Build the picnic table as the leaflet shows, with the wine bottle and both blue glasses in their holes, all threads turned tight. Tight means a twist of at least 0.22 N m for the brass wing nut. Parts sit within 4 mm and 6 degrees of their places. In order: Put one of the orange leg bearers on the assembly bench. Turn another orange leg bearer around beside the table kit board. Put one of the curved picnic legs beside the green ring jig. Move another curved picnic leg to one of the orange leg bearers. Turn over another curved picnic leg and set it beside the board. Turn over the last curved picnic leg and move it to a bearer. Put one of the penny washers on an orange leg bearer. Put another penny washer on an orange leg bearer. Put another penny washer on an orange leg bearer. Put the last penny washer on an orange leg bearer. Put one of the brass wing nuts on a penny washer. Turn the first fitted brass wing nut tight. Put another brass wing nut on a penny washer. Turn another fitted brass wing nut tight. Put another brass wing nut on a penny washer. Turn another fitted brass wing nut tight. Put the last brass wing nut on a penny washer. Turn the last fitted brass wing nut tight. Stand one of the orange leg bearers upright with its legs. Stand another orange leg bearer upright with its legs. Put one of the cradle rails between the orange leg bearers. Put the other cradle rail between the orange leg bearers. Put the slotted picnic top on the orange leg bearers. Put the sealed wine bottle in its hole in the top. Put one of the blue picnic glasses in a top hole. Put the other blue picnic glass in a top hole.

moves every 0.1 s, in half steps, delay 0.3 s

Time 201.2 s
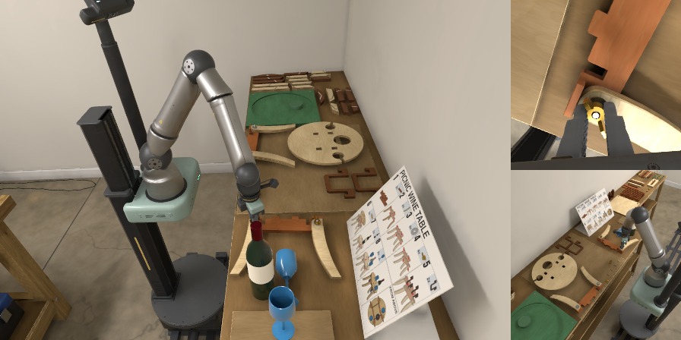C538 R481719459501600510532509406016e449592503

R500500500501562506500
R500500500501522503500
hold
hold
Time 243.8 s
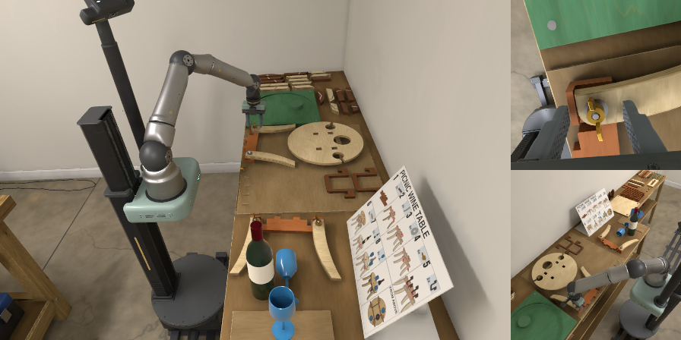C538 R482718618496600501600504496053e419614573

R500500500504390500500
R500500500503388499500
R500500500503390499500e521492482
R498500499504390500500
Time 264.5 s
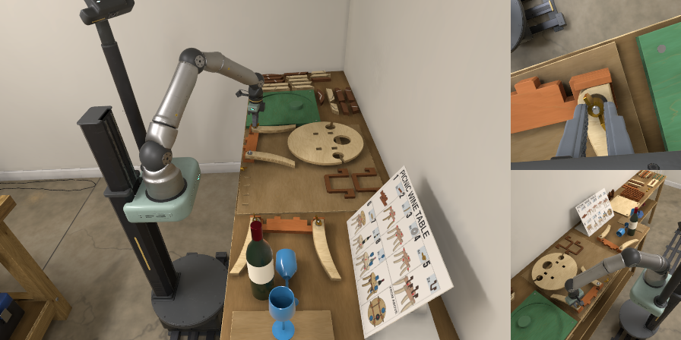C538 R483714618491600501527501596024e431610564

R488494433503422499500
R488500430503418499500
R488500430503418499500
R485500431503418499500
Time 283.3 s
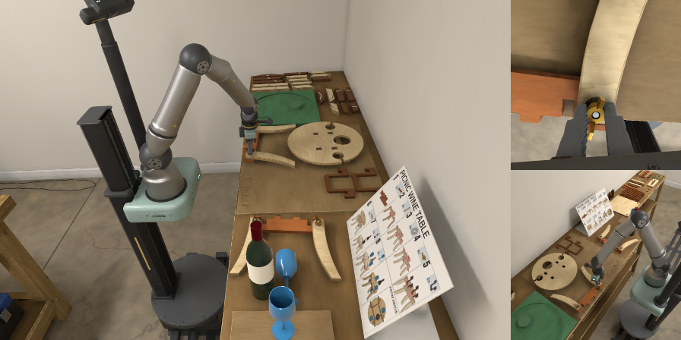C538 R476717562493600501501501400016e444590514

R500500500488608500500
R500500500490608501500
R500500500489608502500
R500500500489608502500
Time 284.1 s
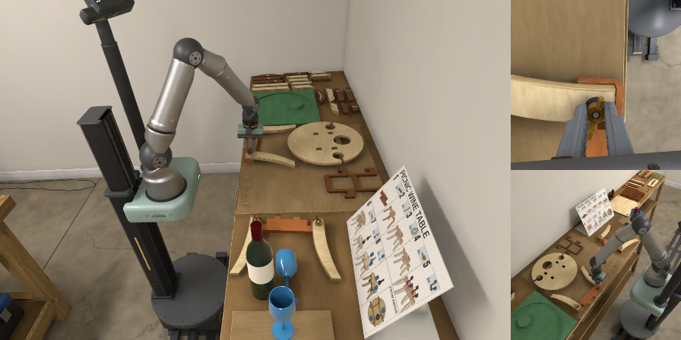C538 R476717562490599498401490498016e437589526

R501500498490608501500
R500500500488608500500
R500500500488608500500
R500500500490608501500e483502527
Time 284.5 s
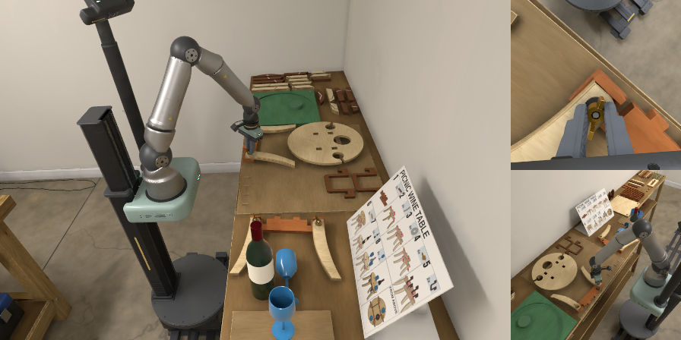C538 R476717562488599500439493579016e434589531

R500500500490608501500
R500500500488606500500
R500500500488608500500
R500500500490608501500
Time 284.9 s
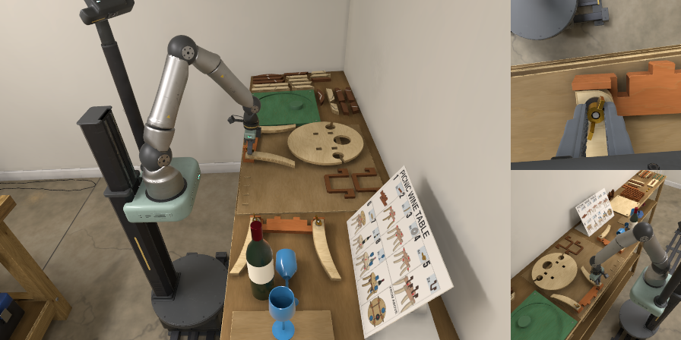C538 R476717562488599501518501598016e431590536

R500500500490608501500
R500500500490608501500
R500500500490608501500
R500500500490608501500
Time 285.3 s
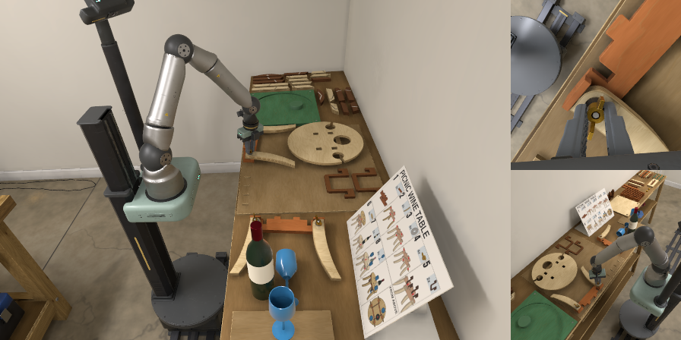C538 R476717562489599503584508554016e427590541

R500500500488608500500e473514538
R500500500490600501500
R500500500493562500500
hold
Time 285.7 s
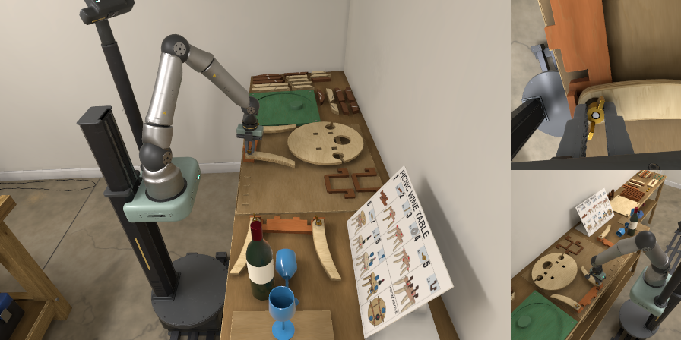C538 R476717562491600503596510473016e422592547

hold
R500500500500500500500
R500500500500500500537
hold
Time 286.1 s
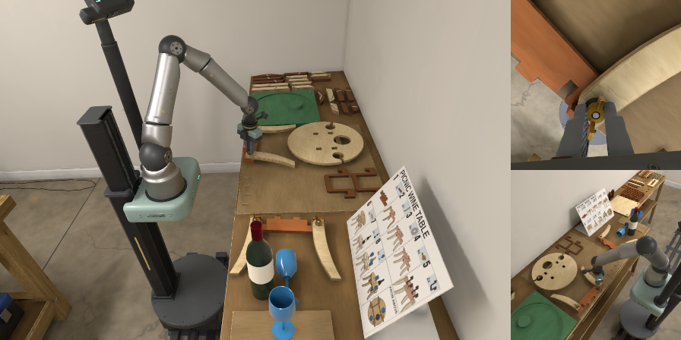C538 R476717562492600502573507432016e419594552

R500500500500500500500
hold
hold
hold
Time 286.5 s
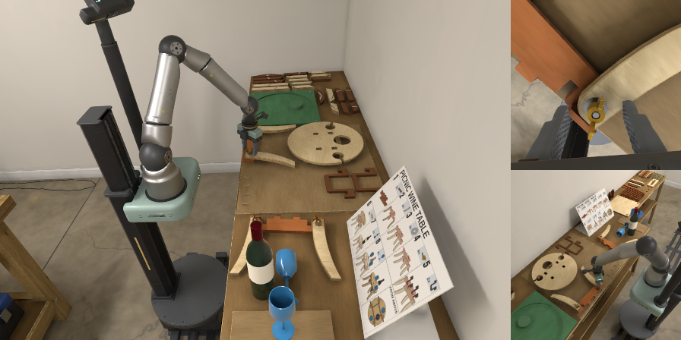C538 R476717562492600502572508431053e419594552

R500500500500492500500
R500500500503454499500
R500500500508412498500
R501500498510394499500
R501498498510390499500
R502500501508390498500
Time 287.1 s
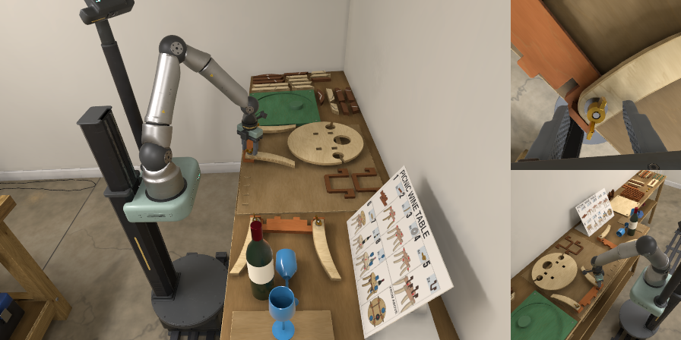C538 R476717562492600502582508443053e420593550

R500500500508390498500
R500500500510392499500e515496476
R500498500510392499500
R500498500510390499500
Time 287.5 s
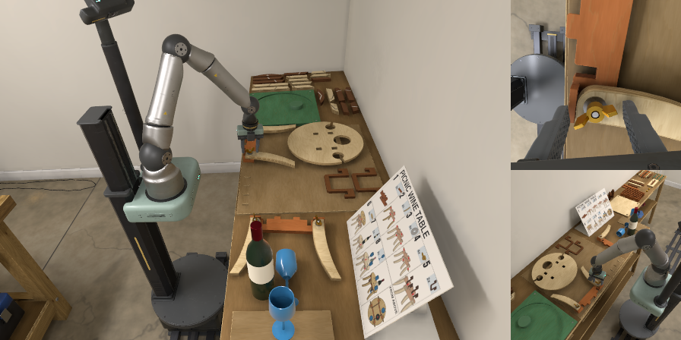C538 R477717562491600502597508523053e425591543

R500500500510390499500
R500502500510392499500
R500500500510392499500
R500498500510390499500
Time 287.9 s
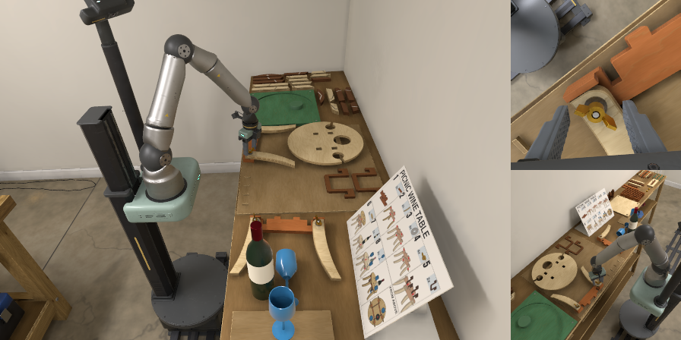C538 R476717562491600501548503588053e428590538

R500500500510390499500
R500500500510392499500
R500500500510392499500
R500500500510390499500
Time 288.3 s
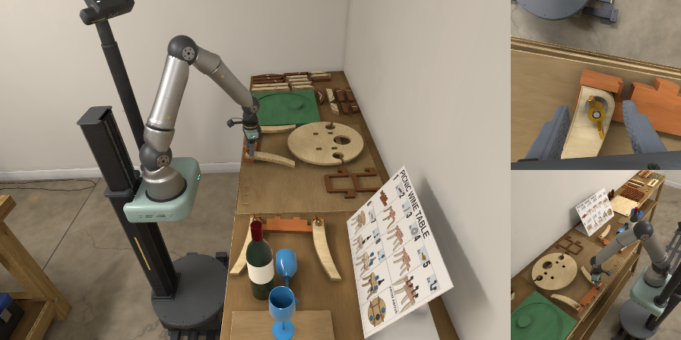C538 R477717562490600501466496594053e432589532

R500500500510390499500e514500483
R500500500510390499500
R500500500513392499500
R501500498513392499500
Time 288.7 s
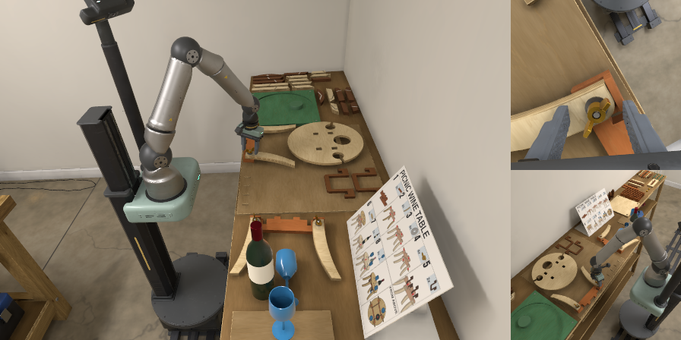C538 R477717562490600500408491537053e436589527

R498500499510390499500
R499502502510390499500
R500502500510392499500
R500500500511392498500
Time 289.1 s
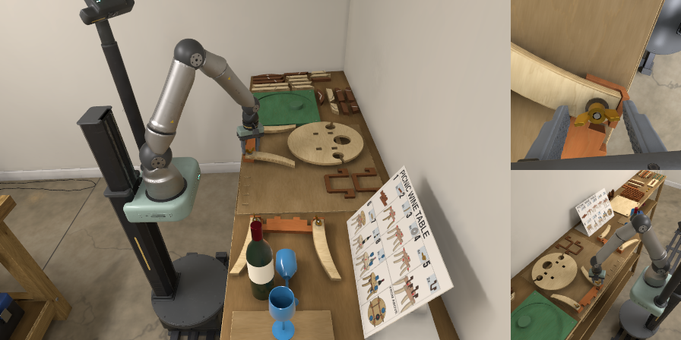C538 R477717562491600501407492466053e440589521

R500498500510398499500e515504476
R500500500507436500500
hold
R500500500500498500500
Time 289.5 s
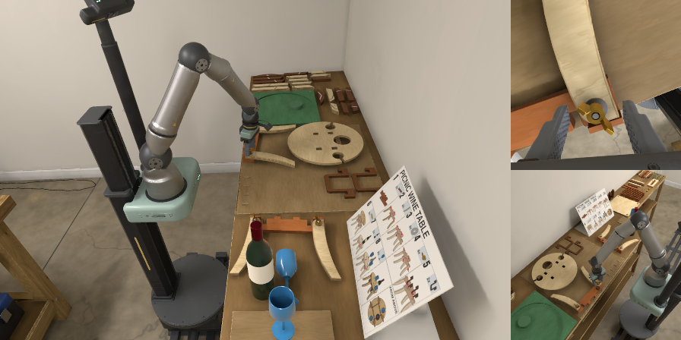C538 R477717562491600501464497407053e444591515

hold
R500500500500500500460
R498500499500500500460
R500500500500500500464
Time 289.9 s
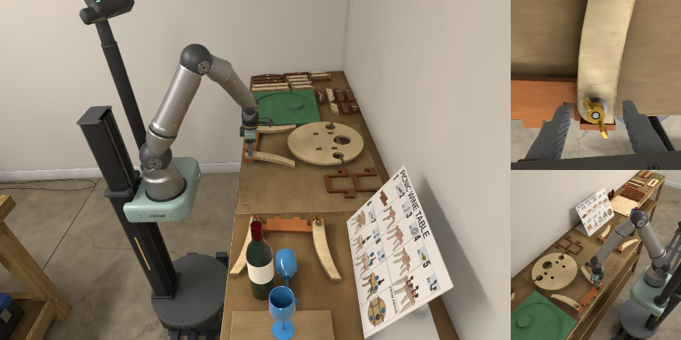C538 R477717562491600501502501400053e445591514

R500500500
R500500500500508500500
R500500500497546501500
R500500500492588502500
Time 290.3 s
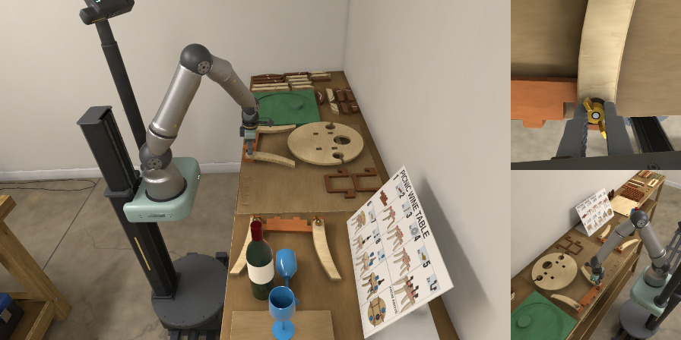C538 R476717562491600501502501400016e445591514

R500500500489606502500
R500500500490608501500
R500500500490610501500
R500500500489610502500
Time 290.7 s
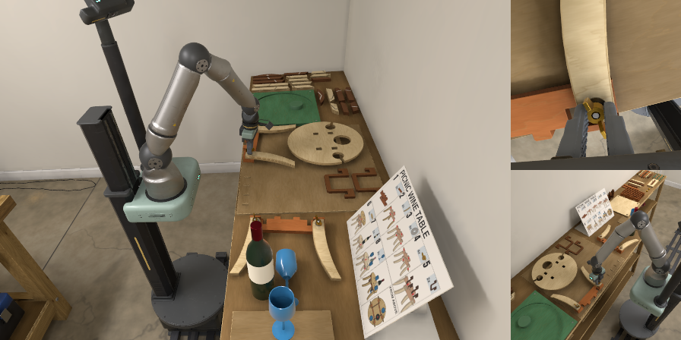C538 R476717562490600501468498405016e444590516

R500500500489610502500
R500500500490610501500
R500500500489610502500
R500500500489610502500e482500529
